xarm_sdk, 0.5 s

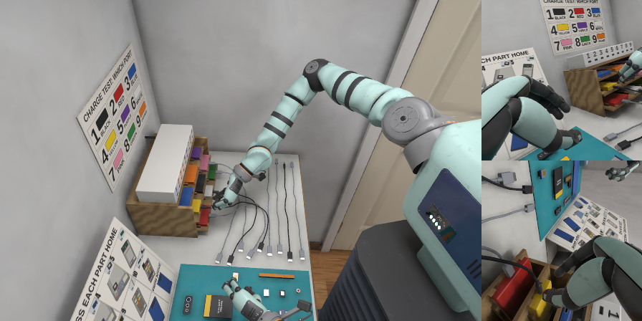R 476 -381 117, 70 -25 -67, 35 94 1, 11, tips 12 22 105, 13 56 106, 5 36 62. L 449 -99 142, 3 -72 -69, -78 42 -47, 26, tips 13 -20 104, 18 -58 105, 4 -58 105. Base. Camera 509 192 875, -14 -69 -71, -98 19 0
right.set_servo_cartesian([475.7, -380.7, 117.1, 179.6, 48.0, 159.4])
right.set_gripper_position(119)
right.move_thumb(12.2, 22.3, 104.9)
right.move_index(12.9, 55.9, 105.9)
right.move_middle(5.4, 36.4, 62.2)
left.set_servo_cartesian([449.4, -98.9, 142.1, -146.0, -33.3, -138.9])
left.set_gripper_position(270)
left.move_thumb(12.9, -20.2, 104.2)
left.move_index(17.6, -58.5, 105.2)
left.move_middle(3.6, -58.2, 104.7)
base.move(0.0, 0.0, 0.0)

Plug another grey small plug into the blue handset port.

right.set_servo_cartesian([427.5, -405.3, 118.0, 181.2, 49.3, 142.1])
right.set_gripper_position(115)
right.move_thumb(12.3, 21.5, 104.9)
right.move_index(12.8, 55.7, 105.9)
right.move_middle(5.4, 36.5, 62.3)
left.set_servo_cartesian([449.7, -98.8, 141.9, -146.0, -33.3, -138.9])
left.set_gripper_position(275)
left.move_thumb(13.1, -19.8, 104.2)
left.move_index(17.6, -58.7, 105.3)
left.move_middle(3.6, -58.4, 104.8)
base.move(0.0, 0.2, 0.0)
